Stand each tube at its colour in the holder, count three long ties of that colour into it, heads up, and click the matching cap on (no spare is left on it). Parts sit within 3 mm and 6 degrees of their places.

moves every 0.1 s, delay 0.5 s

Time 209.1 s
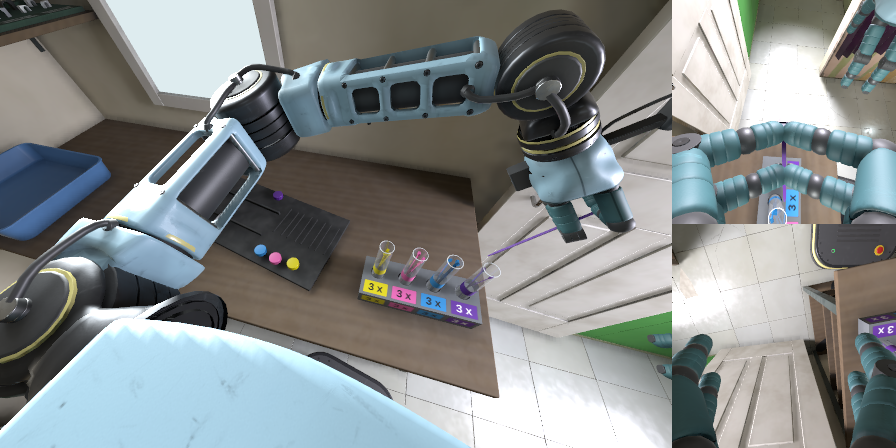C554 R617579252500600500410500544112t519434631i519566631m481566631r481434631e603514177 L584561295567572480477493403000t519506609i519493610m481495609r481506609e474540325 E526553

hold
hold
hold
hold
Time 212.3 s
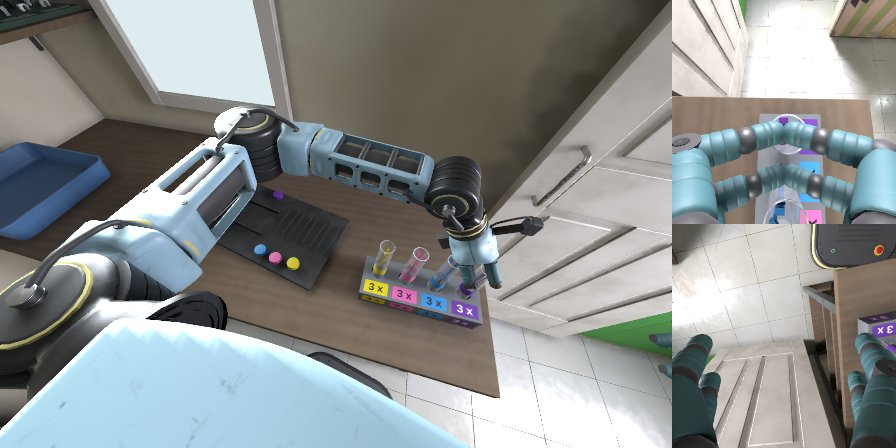C554 R617579252500600500410500544112t519434631i519566631m481566631r481434631e603514177 L572601297555582483475497403000t519506609i519493610m481495609r481506609e468553328 E526553

hold
L499498500t500497498i500506495m500505496r500495496
L499497500t500499499i500501499m500501499r500499499
Lt500502500i500498500m500498500r500502500
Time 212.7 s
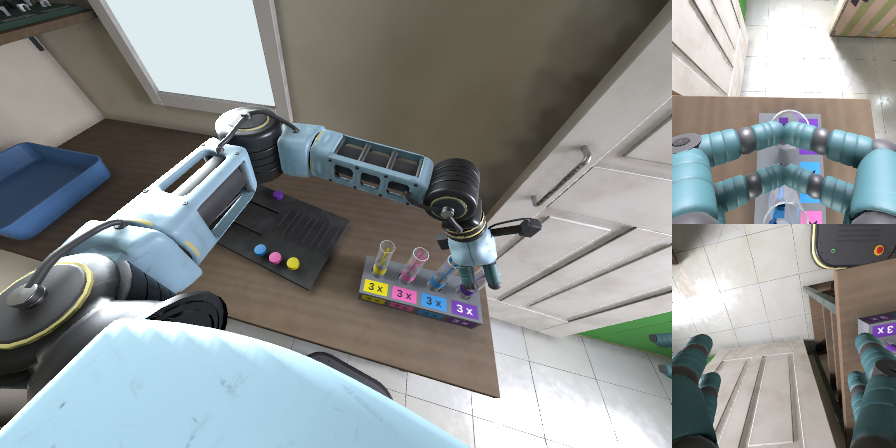C554 R617579252500600500410500544112t519434631i519566631m481566631r481434631e603514177 L572602297555582483475497403000t519506609i519493610m481495609r481506609e468554328 E526553

L498496499t500506500i500494500m500493500r500506500
L498490499t500508500i500492500m500491500r500508500
L499482499i500494500
L499475499r500504500
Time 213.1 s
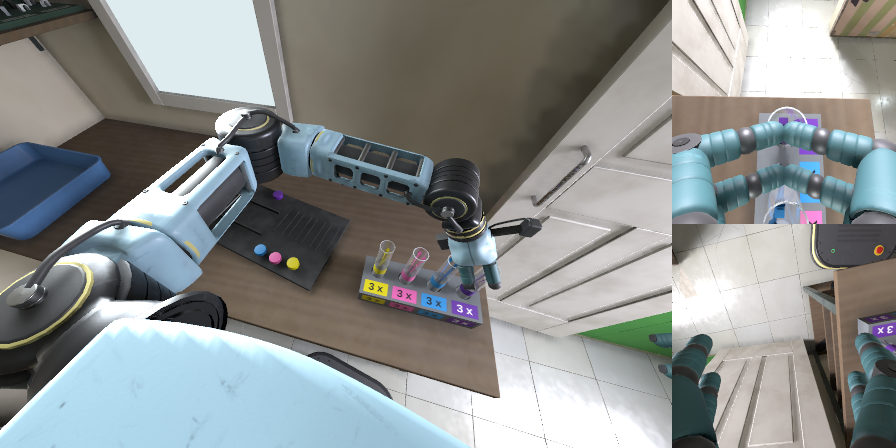C554 R617579252500600500410500544112t519434631i519566631m481566631r481434631e603514177 L572602297555582483475497403000t519506609i519493610m481495609r481506609e468553328 E526553

L499471499
L499476500
L499483500
hold
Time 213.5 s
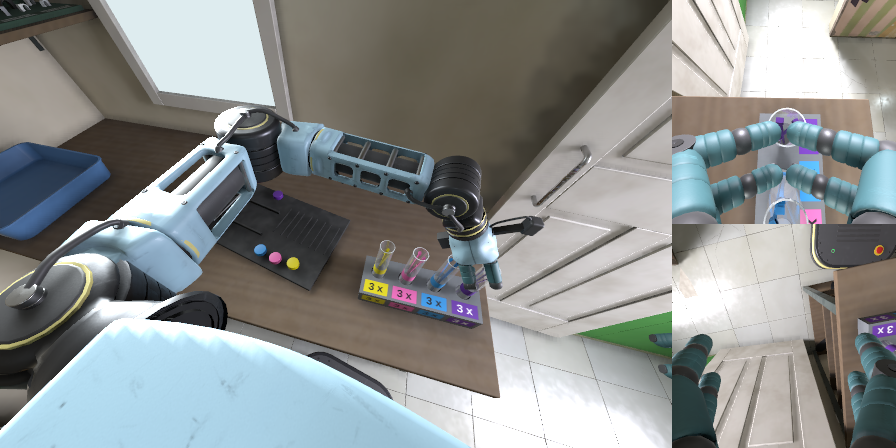C554 R617579252500600500410500544112t519434631i519566631m481566631r481434631e603514177 L572601297555582483475497403003t519509609i519490610m481491609r481509609e468553328 E526553

hold
hold
L498499499
hold
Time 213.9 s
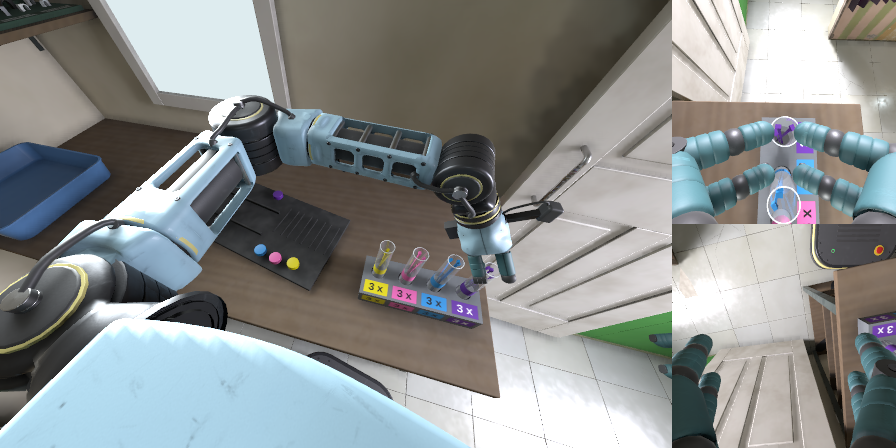C554 R617579252500600500410500544112t519434631i519566631m481566631r481434631e603514177 L572592297555582483475497403013t519514609i519486610m481485610r481515609e468549328 E526553

hold
Lt500506507i500494507m500495507r500506507
Lt500521518i500479518m500479518r500521518
Lt500538522i500460522m500460522r500540522
Lt500543515i500458516m500458516r500542516
Li500465506m500465506r500535506
hold
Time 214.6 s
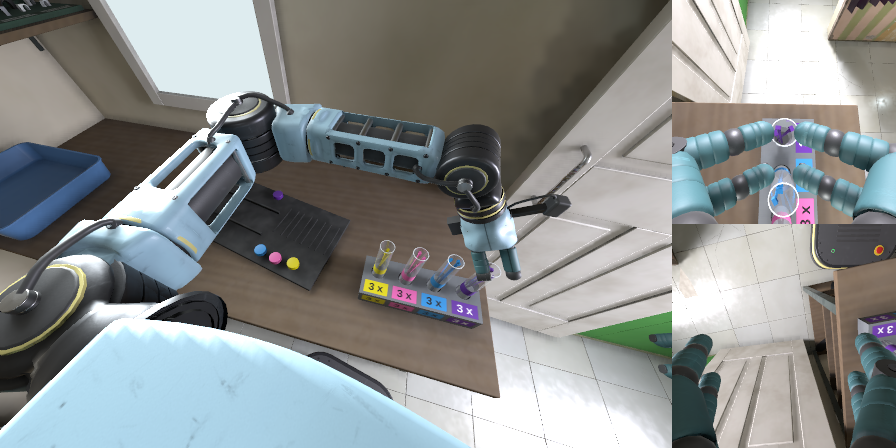C554 R617579252500600500410500544112t519434631i519566631m481566631r481434631e603514177 L572590297555582483475497403013t519514609i519486610m481485610r481515609e468548328 E526553

Lt500507499
hold
L499499500t500496499i500506500m500506500r500494500
L499496500t500488500i500512500m500512500r500487500
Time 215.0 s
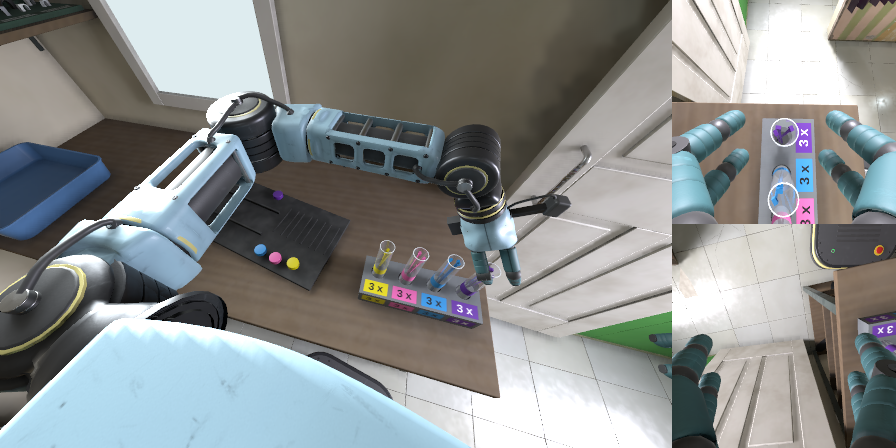C554 R617579252500600500410500544112t519434631i519566631m481566631r481434631e603514177 L572590297555582483475497403079t519549632i519454631m481454631r481546631e468548328 E526553

L497492501499499501500i500512500
L486489508497495503500t500489500i500511500m500511500r500489500
L473488518494489506500t500489500i500511500m500511500r500489500
L458493529491483509500t500489500i500511500m500511500r500488500
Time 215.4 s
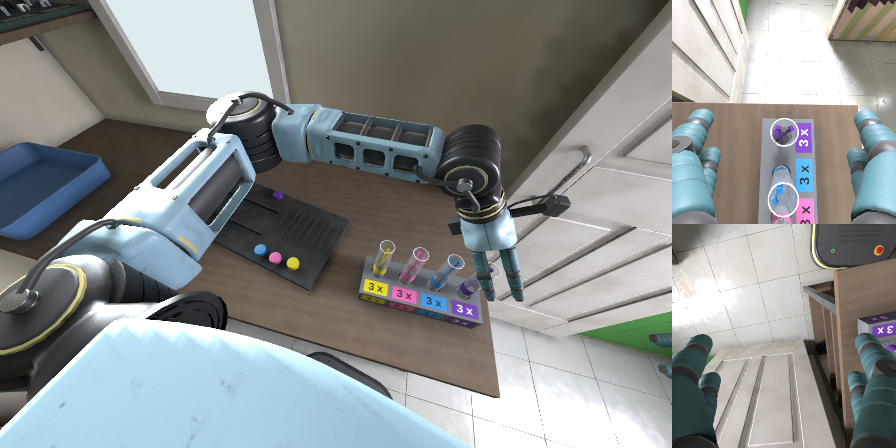C554 R617579252500600500410500544112t519434631i519566631m481566631r481434631e603514177 L572590297555582483475497403112t519566631i519434631m481434631r481566631e468548328 E526553

L448499536489478511500t500489500i500511500m500511500r500488500
L443505539488476513500t500489500i500511500m500511500r500489500e453496504
L441508540488475513500t500489500i500511500m500511500r500488500
L441510540489474513500t500489500i500511500m500511500r500488500
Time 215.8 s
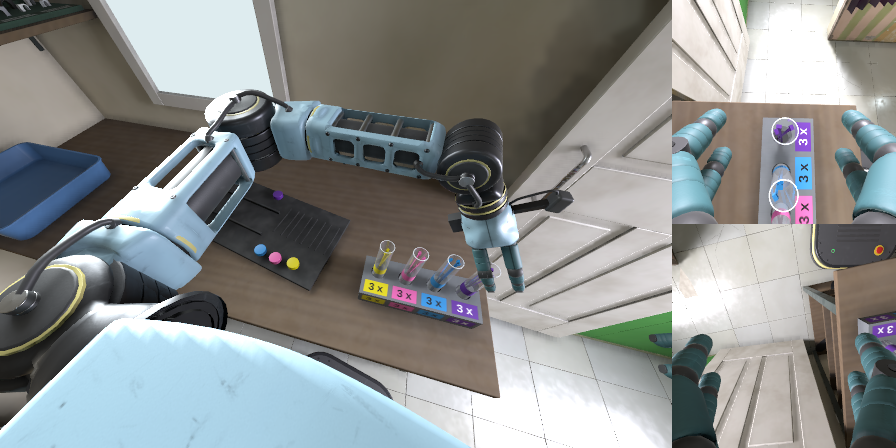C554 R617579252500600500410500544112t519434631i519566631m481566631r481434631e603514177 L571588298554582483476496403091t519554631i519447631m481446631r481553631e467547328 E526553

L441512540490474513500t500488500i500511500m500511500r500488500
L441514540491473513500t500488500i500512500m500512500r500488500
L441515540491473513500t500494500i500511500m500511500r500495500
L442515540492473513500t500495499i500506499m500506499r500494499
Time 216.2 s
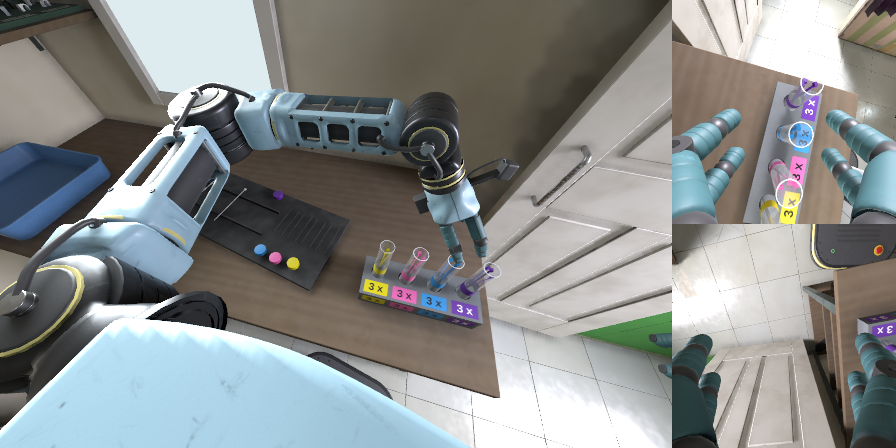C554 R617579252500600500410500544112t519434631i519566631m481566631r481434631e603514177 L555587309549586485500483401065t519540632i519459632m481458632r481541631e453546330 E526553

L442515539492473513500t500497499i500503499m500503499
L442516539493472512500t500493498i500507498m500507498r500491498e468500488
L442517539494472512500t500498499i500504499m500504499r500498499e471501488
L442518540495472511500t500496499i500508498m500508498r500494498e472500487
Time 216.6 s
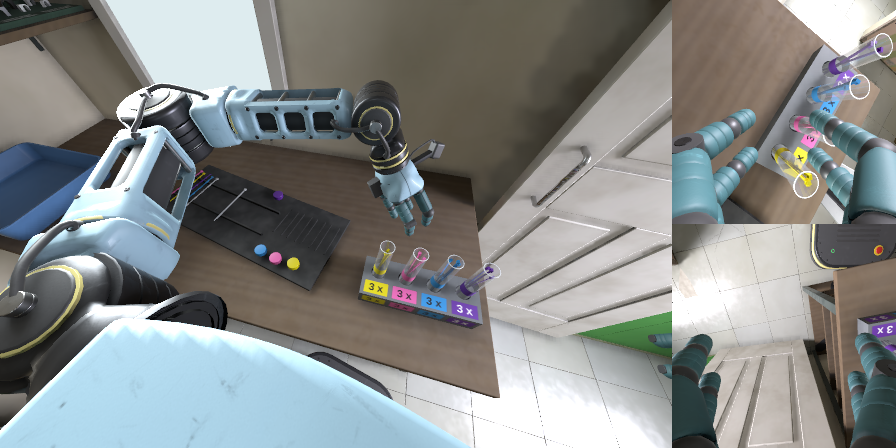C554 R618579252500600500410500544112t519434631i519566631m481566631r481434631e603514177 L535591323541591488533473410039t519526632i519471632m481470632r481527631e436547329 E526553

L442518539495472511500t500503501i500498501m500499501r500502501
L442519540496472511500
L442520539497472511500
L442521539498471511500
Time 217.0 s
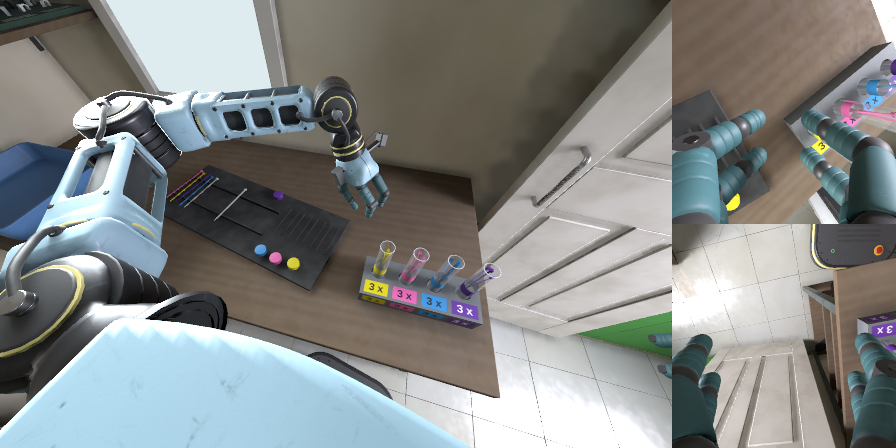C554 R618579252500600500410500544112t519434631i519566631m481566631r481434631e604514177 L516596337531595490563472428026t519520631i519478631m481477631r481522631e424548325 E526553

L443521539498471511500
L443522538499471510500m500499500
L444524538500472510500
L445526537501472510500
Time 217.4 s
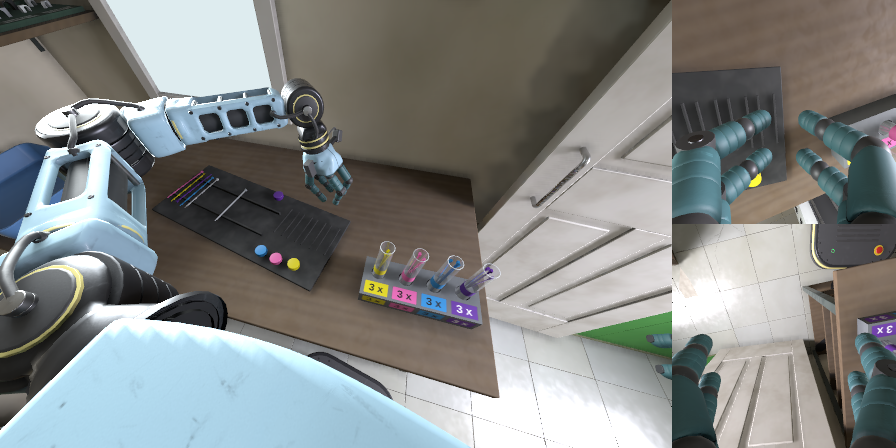C554 R618579252500600500410500544112t519434631i519566631m481566631r481434631e604514177 L496603350522597493586477455023t519520631i519481630m481481631r481520630e415549321 E526553

L447528536501474509500
L454529531502477508500
L463528524502482506500
L476522515502488504500
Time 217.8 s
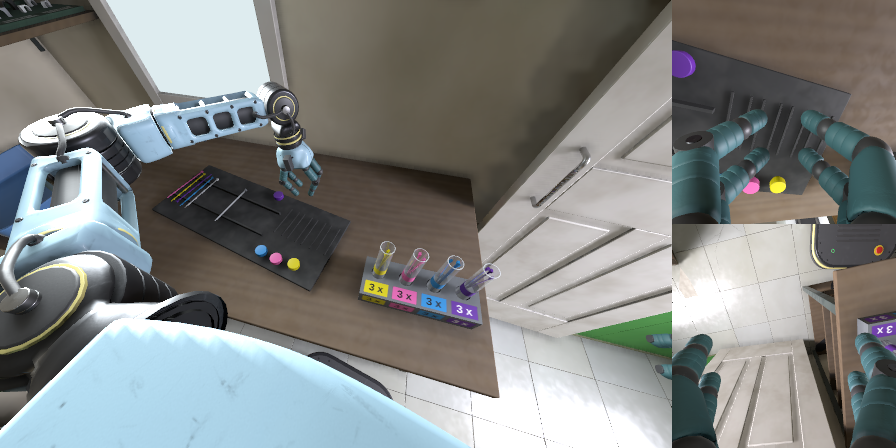C554 R618579252500600500410500544112t519434631i519566631m481566631r481434631e604514177 L477610364513599495598487487026t519521631i519479631m481479631r481521631e411551318 E526553

L487515508
hold
L498503500501499501500
hold
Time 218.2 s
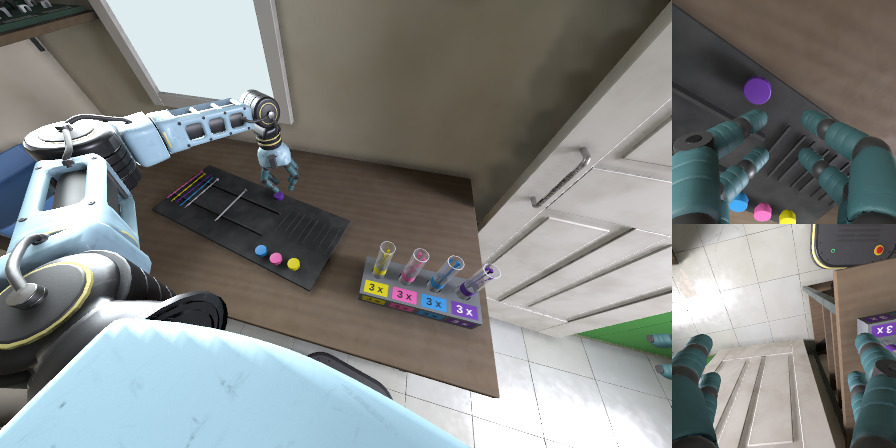C554 R618579252500600500410500544112t519434631i519566631m481566631r481434631e604514177 L459619376504600498598497518026t519521631i519479631m481479631r481521631e410553318 E526553

hold
hold
L500499499
hold
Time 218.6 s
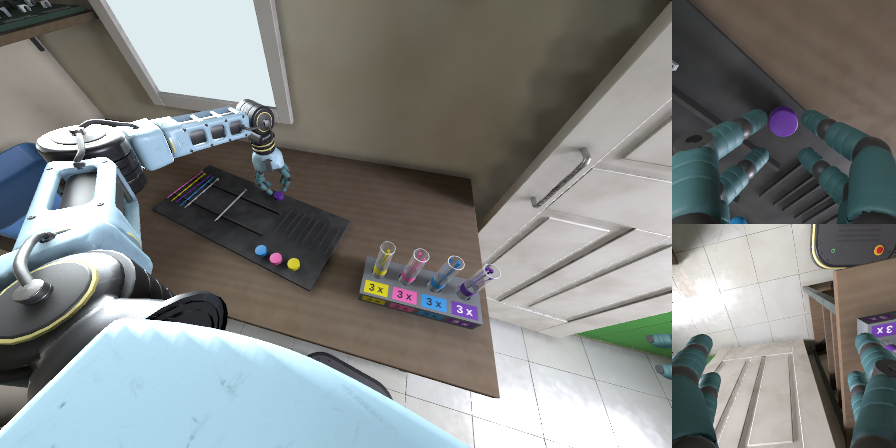C554 R618579252500600500410500544112t519434631i519566631m481566631r481434631e604514177 L453625380501600499596500528026t519521631i519479631m481479631r481521631e411555318 E526553

L501499499e501496501
L501499499
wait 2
L500499498
hold
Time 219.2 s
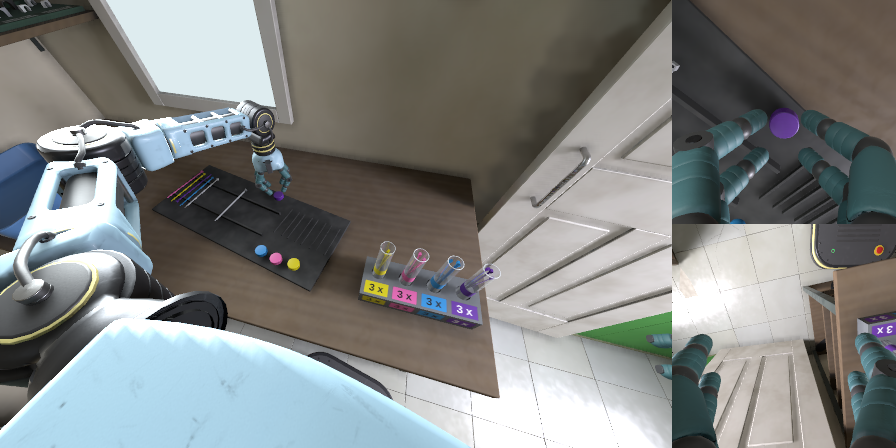C554 R618579252500600500410500544112t519434631i519566631m481566631r481434631e604514177 L453626381500600500596500529026t519521631i519479631m481479631r481521631e411555318 E526553

hold
L500505498
L500511497
L499518497
L499522498
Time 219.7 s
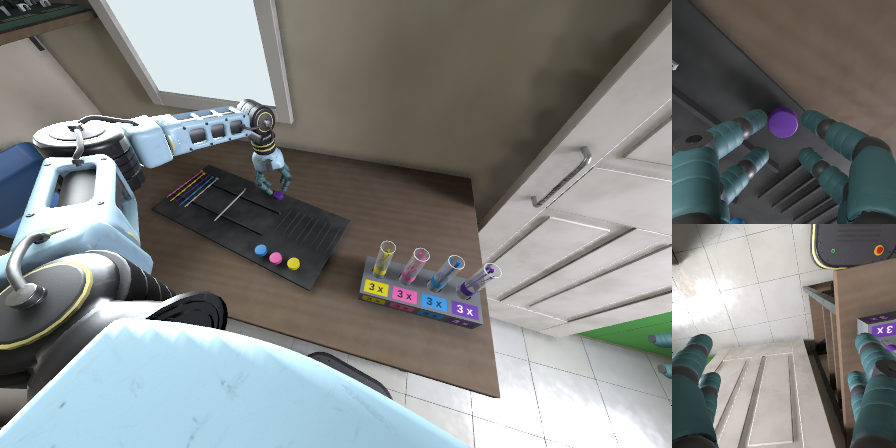C554 R618579252500600500410500544112t519434631i519566631m481566631r481434631e604514177 L453625380500600500596500529026t519521631i519479631m481479631r481521631e411553318 E526553

L499519499
L500513499
L500506499
Lt500495500i500505500m500505500r500495500
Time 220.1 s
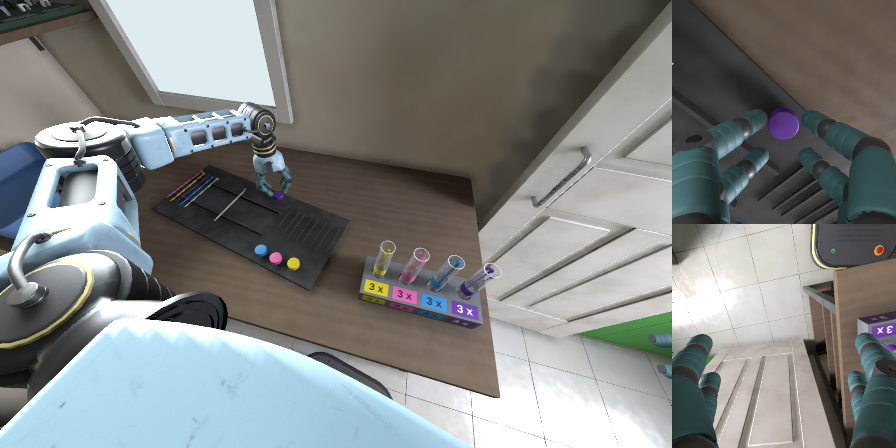C554 R618579252500600500410500544112t519434631i519566631m481566631r481434631e604514177 L453627380500600499596500529026t519521631i519479631m481479631r481521631e411554318 E526553

L500499499
L500498499i500505500m500505500
Lt500495500i500505500m500505500r500495500
Lt500495500i500505500m500505500r500495500
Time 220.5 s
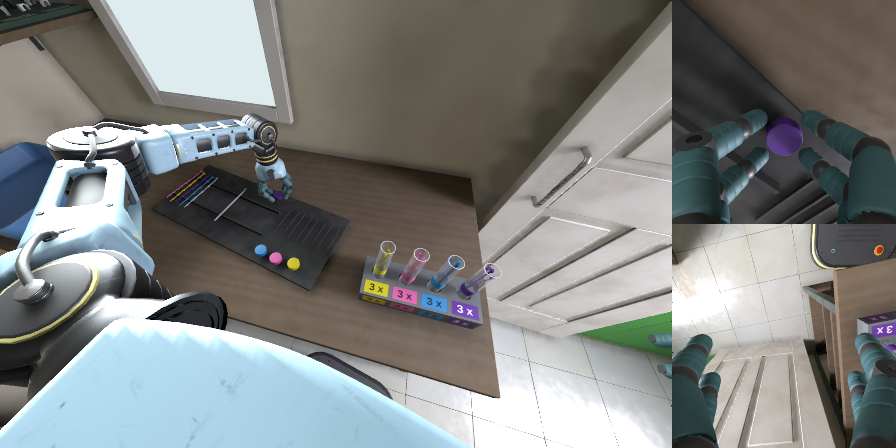C554 R618579252500600500410500544112t519434631i519566631m481566631r481434631e604514177 L453633380500600499596500529026t519521631i519479631m481479631r481521631e412556319 E526553

Lt500495500i500505500m500505500
Lt500495500i500505500m500505500r500495500
Lt500499499i500503499m500503499r500498499
L500499499t500495497i500509496m500508496r500492496
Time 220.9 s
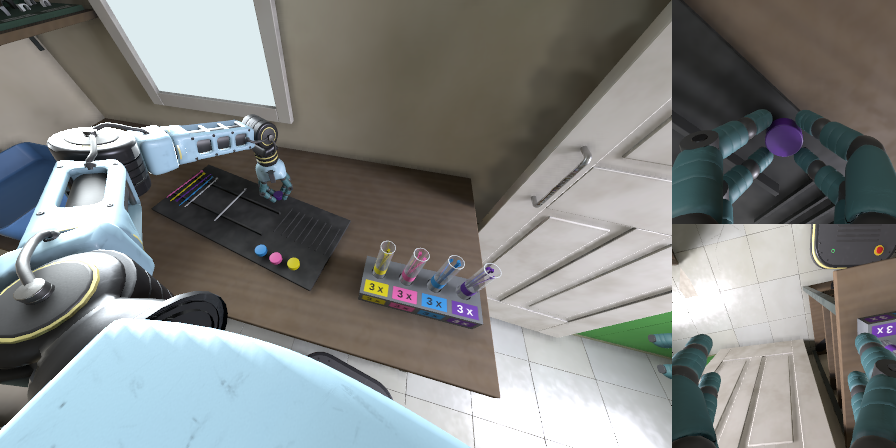C554 R618579252500600500410500544112t519434631i519566631m481566631r481434631e604514177 L453634380500600499596500529018t519517631i519483631m481483631r481517631e412556319 E526553

L500495499t500492496i500514493m500514493r500487494
L501489499t500491496i500515493m500515493r500485493
L505475496r500487495
L512462490i500512495m500511495
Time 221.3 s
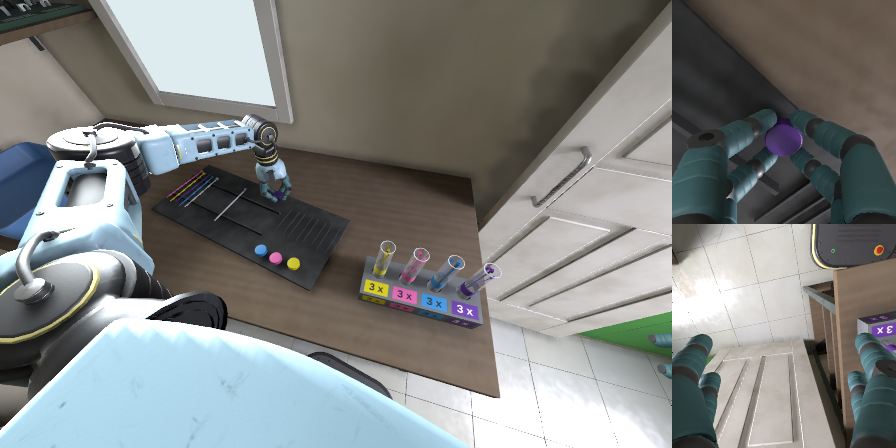C554 R618579252500600500410500544112t519434631i519566631m481566631r481434631e604514177 L453634380500600500596500529009t519512631i519487632m481487632r481513631e412556319 E526553

L528456479m500511495
L544458468t499494498i500510496m500511495r500488495
L556463460500501500500
L561467456e515488509
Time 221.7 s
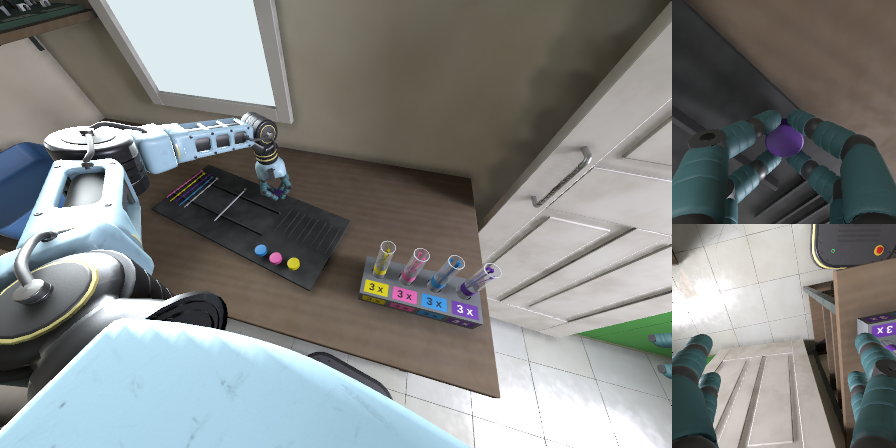C554 R618579252500600500410500544112t519434631i519566631m481566631r481434631e604514177 L453632380500600500596500529003t519510630i519490630m481491629r481510630e412556319 E526553

L563470455
L564472454
L564473453
L564474453
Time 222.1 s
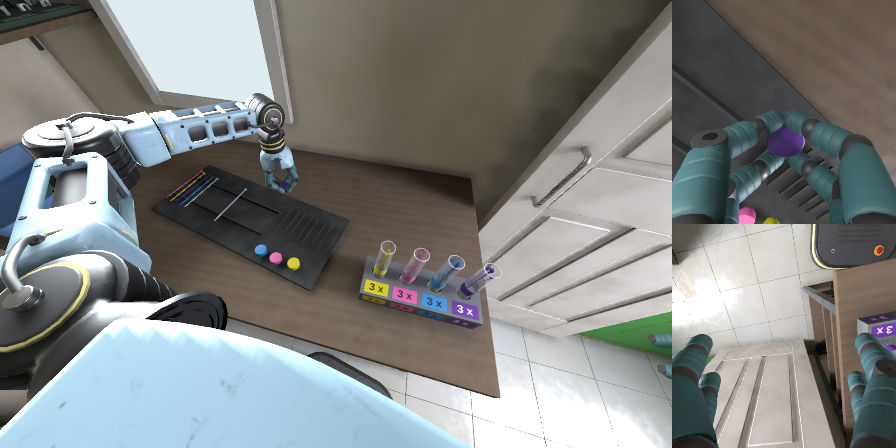C554 R618579252500600500410500544112t519434631i519566631m481566631r481434631e604514177 L464618373500600500596500529000t519507629i519492629m481492629r481510630e411552318 E526553

L564475453
L565476453e548486515
L565477453499501499500
L565477453
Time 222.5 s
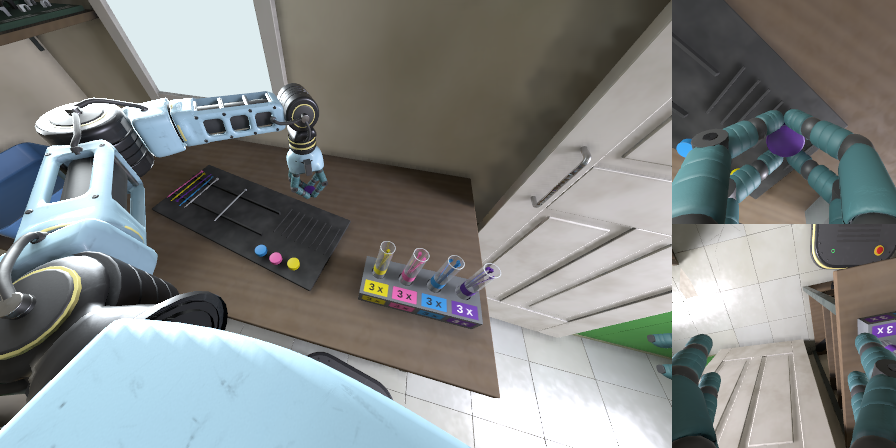C554 R618579252500600500410500544112t519434631i519566631m481566631r481434631e604514177 L485608358500600501596500528000t520508629i519492629m481492629r481510630e416549321 E526553

L565478453
L565479453
L565480453
L565481452
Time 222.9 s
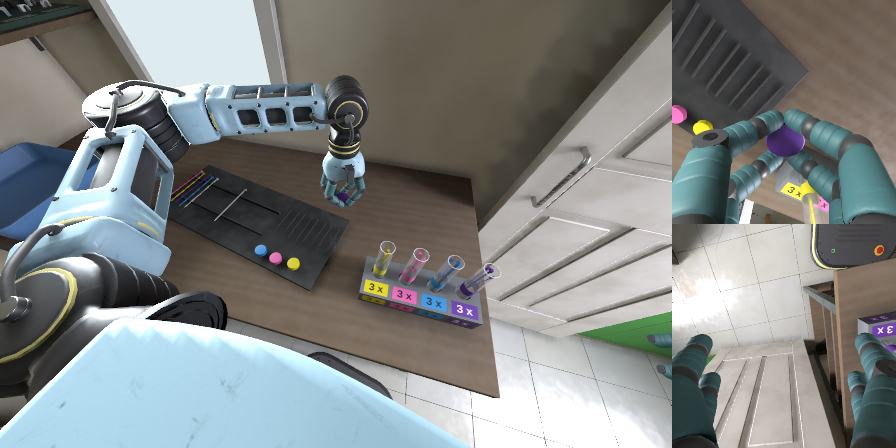C554 R618579252500600500410500544112t519434631i519566631m481566631r481434631e604514177 L507599342499600501596500528000t520508629i519492629m481492629r481510630e430545327 E526553

L565483452500501499500
L565485452
L565487452
L564490453
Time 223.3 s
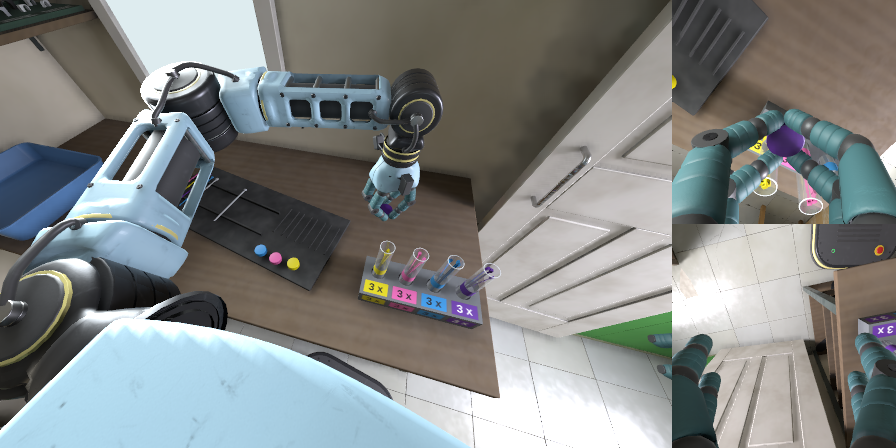C554 R618579252500600500410500544112t519434631i519566631m481566631r481434631e603514177 L530592327499600500596501527000t520508629i519492629m481492629r481510630e451540329 E526553

L557497458
L547503465
L530507477
L516508488
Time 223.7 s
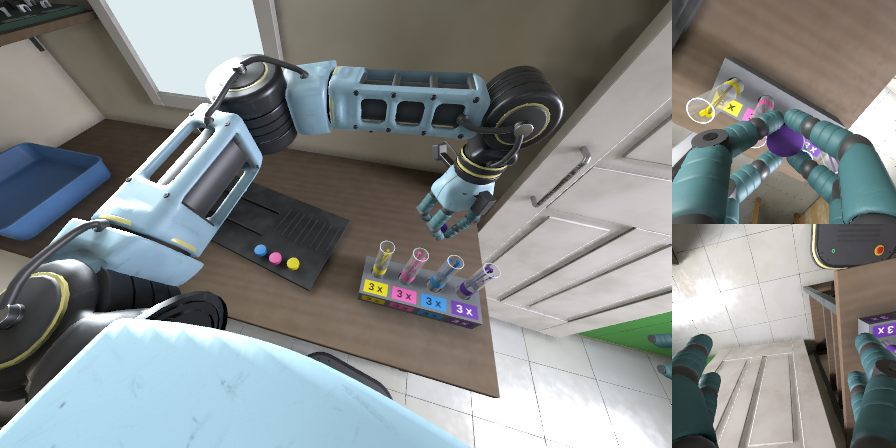C554 R617579252500600500410500544112t519434631i519566631m481566631r481434631e603514177 L552586311499600500596501526000t520508629i519492629m481492629r481510630e474537324 E526553

L505506496
hold
hold
hold
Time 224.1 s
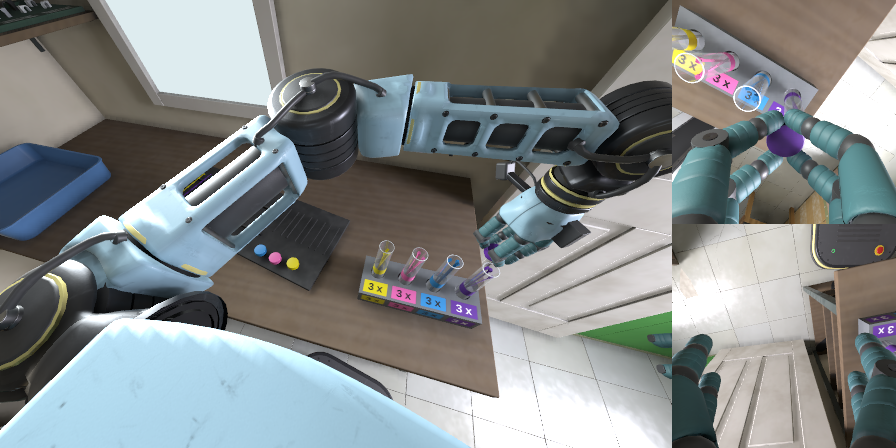C554 R617579252500600500410500544112t519434631i519566631m481566631r481434631e603514177 L571585297499600500597501526000t520508629i519492629m481492629r481510630e495536311 E526553

hold
hold
hold
L497500500
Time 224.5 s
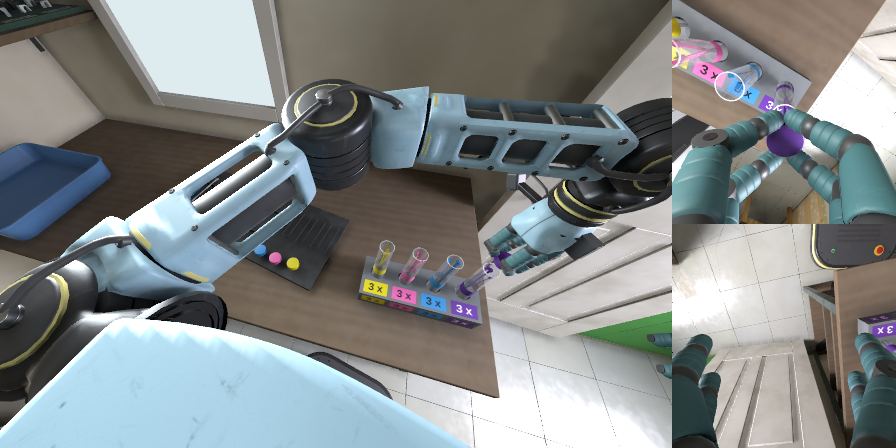C554 R617579252500600500410500544112t519434631i519566631m481566631r481434631e603514177 L574587295500600500596500526000t520508629i519492629m481492629r481510630e499537308 E526553

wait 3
L499501500
L499503500
L499507500
L499512501
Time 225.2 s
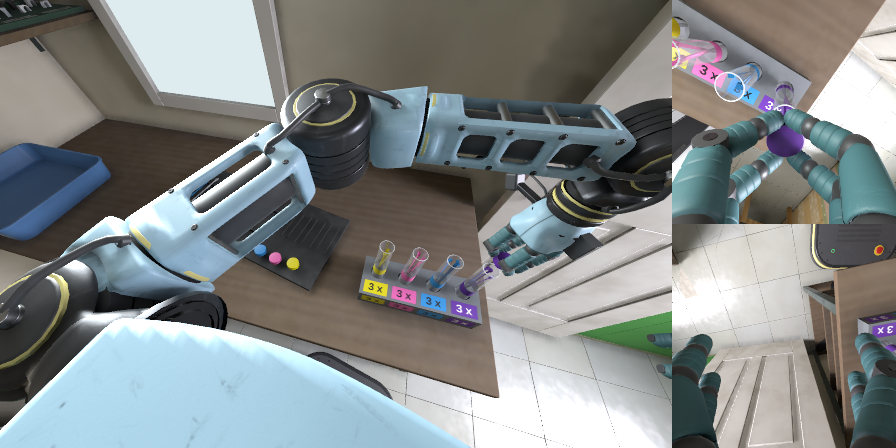C554 R617579252500600500410500544112t519434631i519566631m481566631r481434631e603514177 L574587296500600500596500526000t520508629i519492629m481492629r481510630e498537308 E526553

L498516501
L498518500
L498517500
L499515499
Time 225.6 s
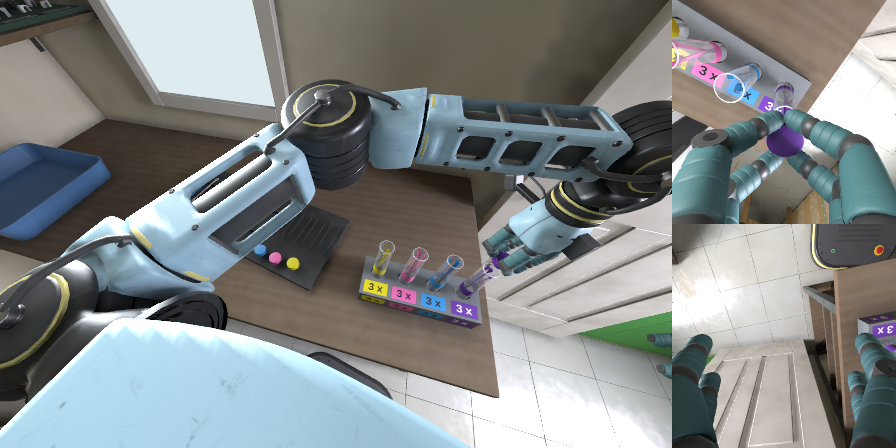C554 R617579252500600500410500544112t519434631i519566631m481566631r481434631e603514177 L574588296500600500596500526000t520508629i519492629m481492629r481510630e498538308 E526553

L498511500
L498508500
hold
hold
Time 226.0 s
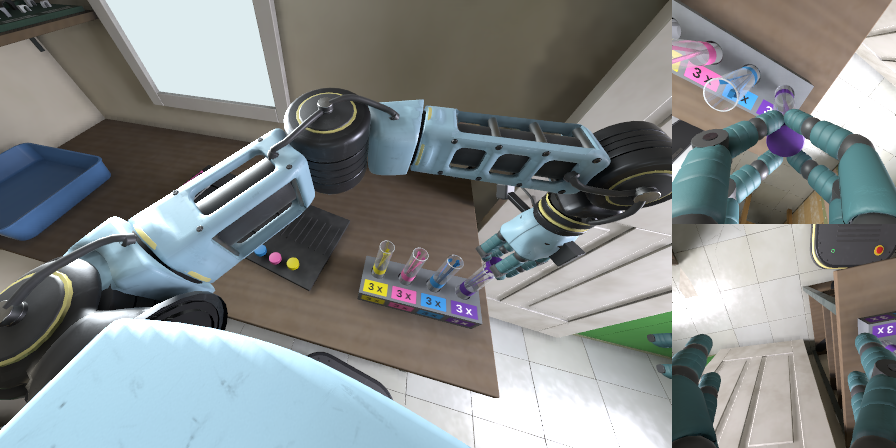C554 R617579252500600500410500544112t519434631i519566631m481566631r481434631e603514177 L574594296500600500596500526000t520508629i519492629m481492629r481510630e498540309 E526553

L499502500
L499499500
L499498500
hold
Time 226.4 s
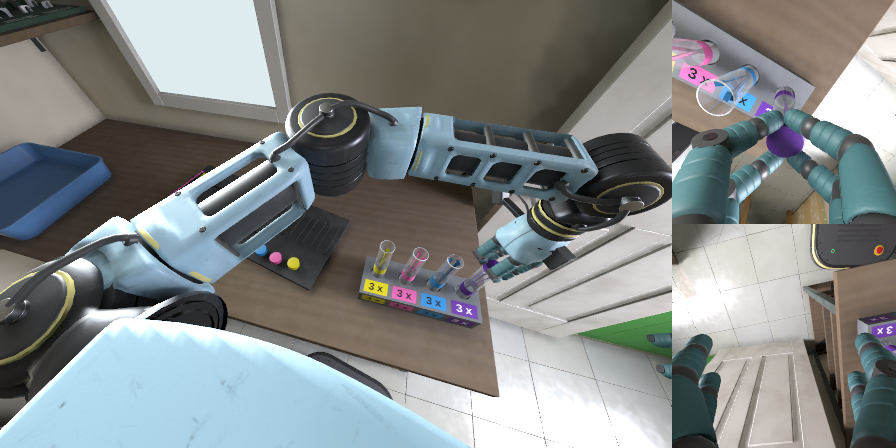C554 R617579252500600500410500544112t519434631i519566631m481566631r481434631e604514178 L574596296500600501596499526000t520507629i519492629m481492629r481510630e499541310 E526553

L498499499
hold
hold
hold
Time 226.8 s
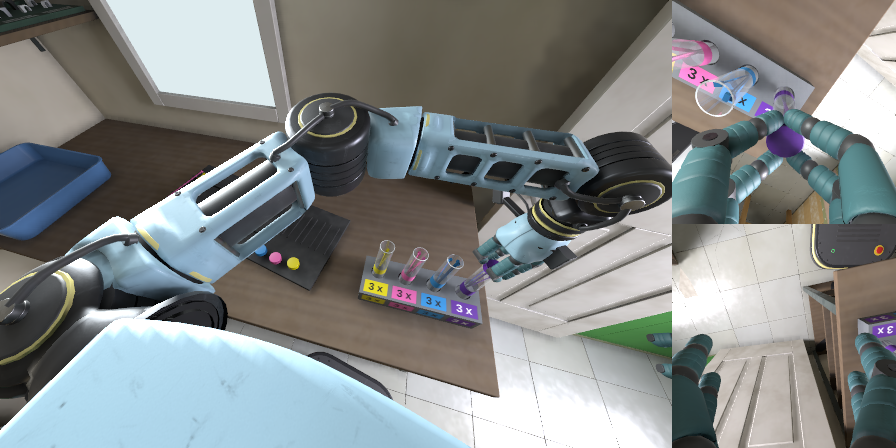C554 R618579252500600500410500544112t519434631i519566631m481566631r481434631e604514178 L574596296500600500596500526000t520507629i519492629m481492629r481510630e498541309 E526553

Lt499495498m500511495
Lt499501500i500503498m500503498r500495497
Lt499511502i500491501m500492501r500507500
Lt499516502i500485502m500485502r500513501
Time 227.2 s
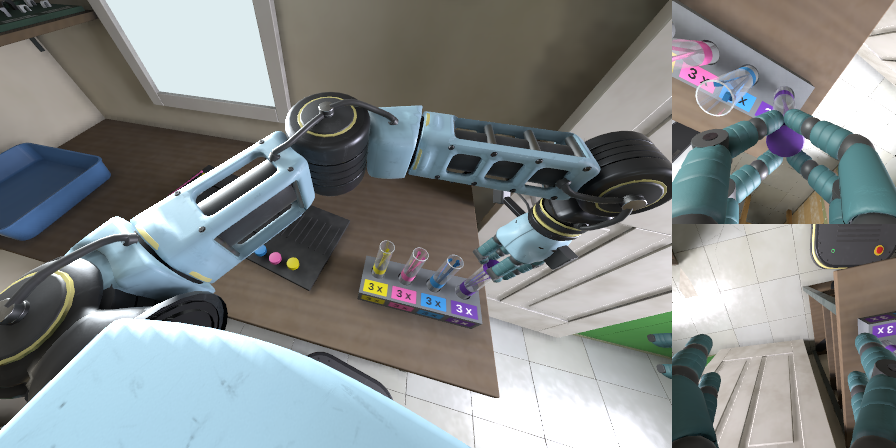C554 R617579252500600500410500544112t519434631i519566631m481566631r481434631e603514177 L574595296500600500596500526000t520508629i519492630m481491629r481510630e498541309 E526553

Lt499517502i500483502m500484502r500514501
Lt499514501r500512501
Lt498511500i500495500m500495500r500509500
L499500500499500500500t499502500r500503500
L498498499t499498500r500499500
L498494499t500496500r500497500
L495488500
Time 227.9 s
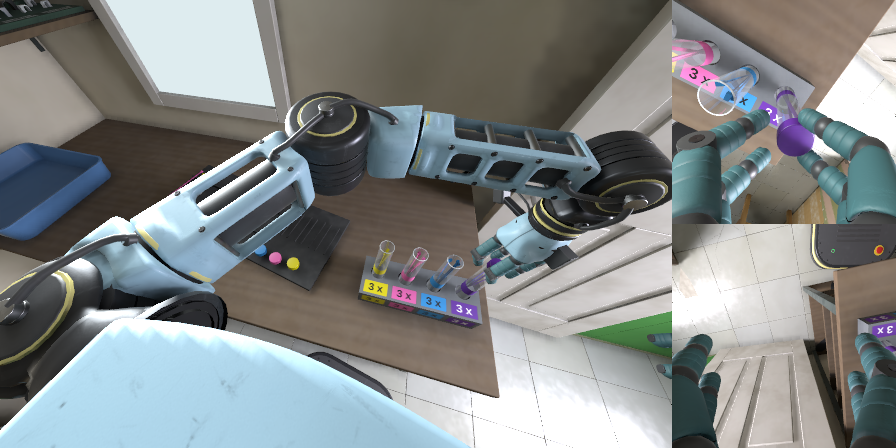C554 R617579252500600500410500544112t519434631i519566631m481566631r481434631e603514177 L574595296500600500596500526027t520522631i519479631m481479631r481521631e498541309 E526553

L487478503500499500500
L473473507500497500500
L454477512500494500500
L436487516500492500500i500502500m500501500r500499500
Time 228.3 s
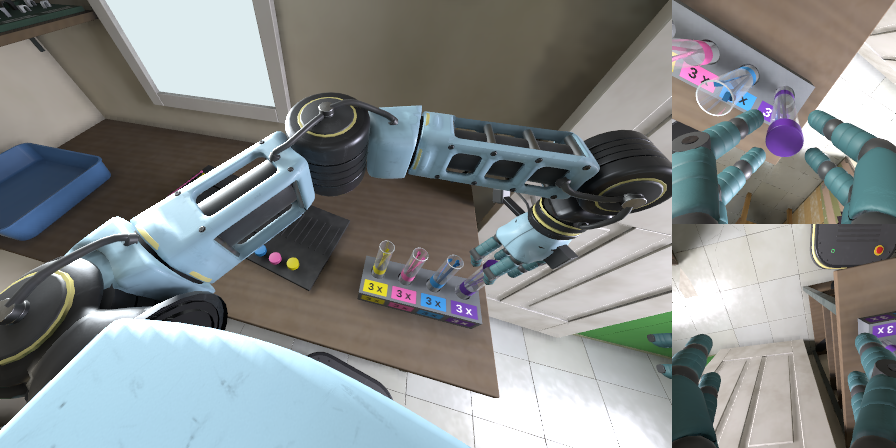C554 R617579252500600500410500544112t519434631i519566631m481566631r481434631e603514177 L574595296500600500596500526035t518527631i519476631m481476631r481527631e498541309 E526553

L425495519500491501500t500496499i500507498m500507498r500493498e434492537
L420501519500490501500t500499500i500501500m500501500r500499500
L419505519499490502500t500496499i500506498m500506498r500493498
L419507519499490502500t500501501i500500501m500499501r500501501
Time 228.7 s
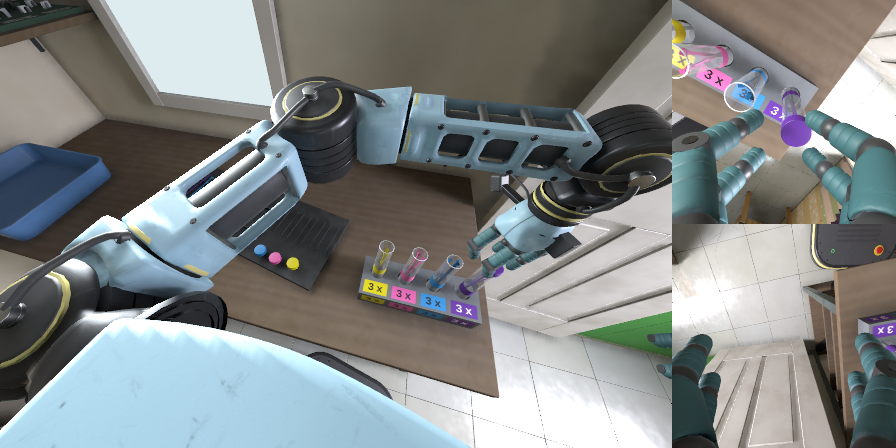C554 R617579252500600500410500544112t519434631i519566631m481566631r481434631e603514177 L569588298500600500596500528032t518525631i519476631m481476631r481524631e495538312 E526553

L419510519499490502500t500497499i500506499m500505499r500495499
L418512519499490502500t500501501i500499501m500499501r500501501
L419514519499490502500t500499501i500498501m500499501r500502501
L419516519499490502500t500500501i500496501m500497501r500503501
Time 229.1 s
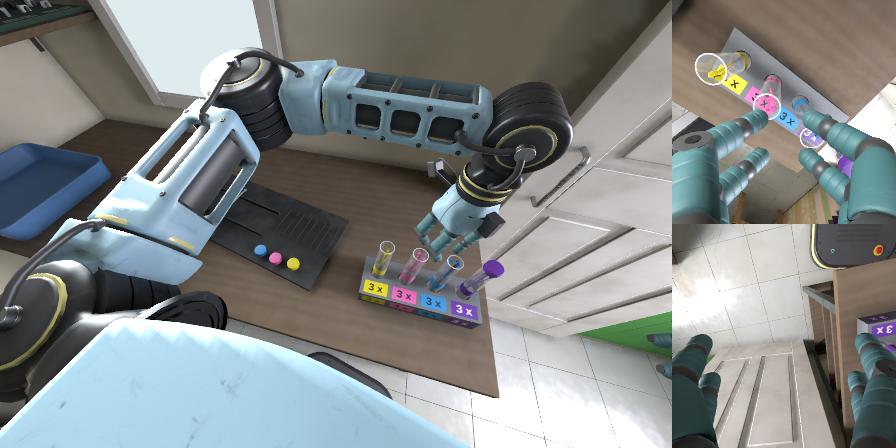C554 R617579252500600500410500544112t519434631i519566631m481566631r481434631e603514177 L545587304501600501592498538027t518522631i519479630m481479630r481521630e474535324 E526553

L420518519500490502500
L421520519500490501500
L422522518500490501500
L422525518500491501500
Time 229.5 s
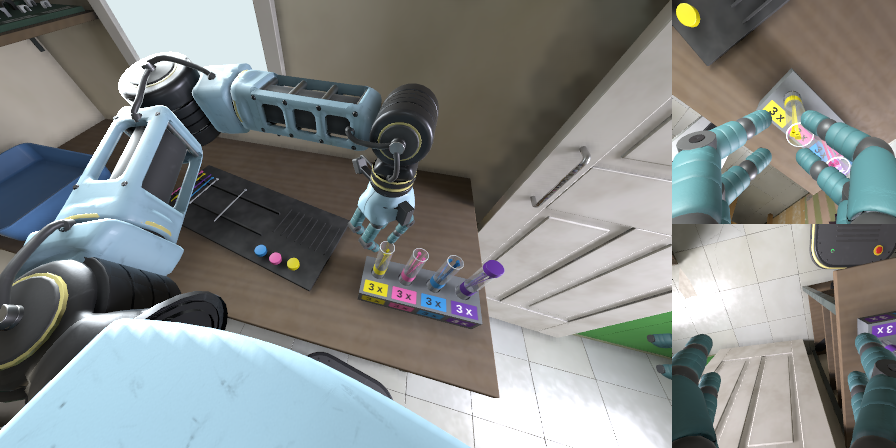C554 R618579252500600500410500544112t519434631i519566631m481566631r481434631e603514177 L517590311501600500587499549023t518521631i519482630m481481630r481519630e446538329 E526553

L423529517500491502500
L426533517500491502500
L430539516500491502500
L437544514500492502500e471509447
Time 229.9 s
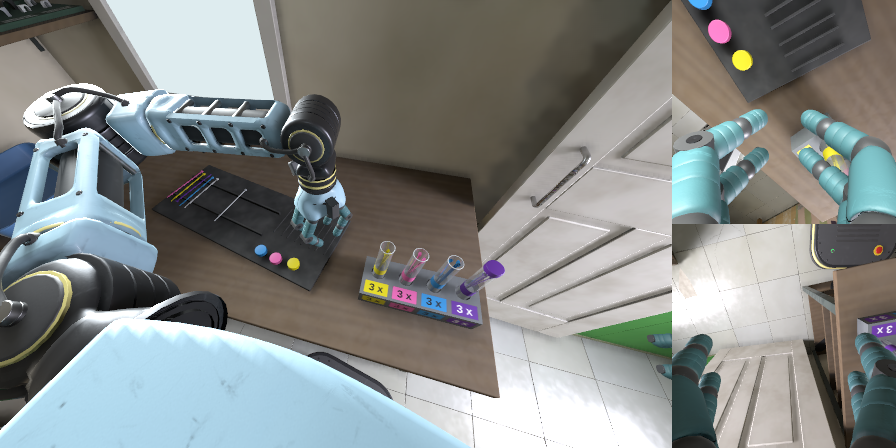C554 R618579252500600500410500544112t519434631i519566631m481566631r481434631e604514177 L491596317501600500581499559026t518521631i519479631m481479631r481521631e417544322 E526553

L451547510500494502500e482507463
L466544506
L481532503501498501500
L491519501
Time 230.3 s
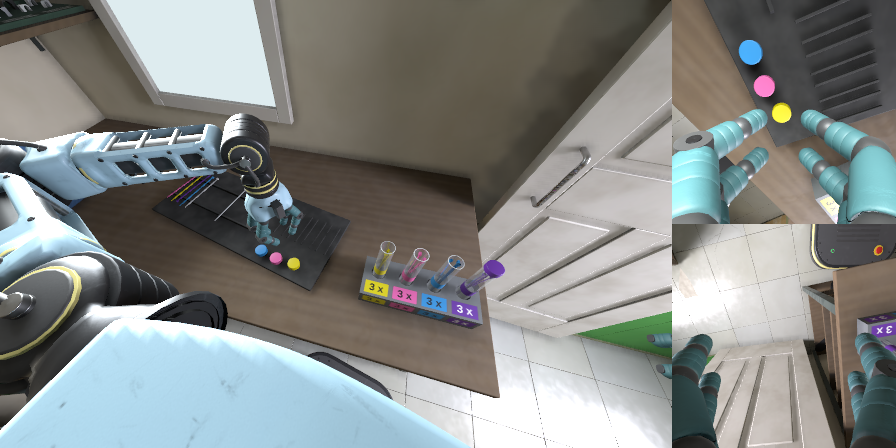C554 R618579252500600500410500544112t519434631i519566631m481566631r481434631e604514177 L466607324501600499574499568026t518521631i519479631m481479631r481521631e394551302 E526553

L497508500
hold
hold
hold
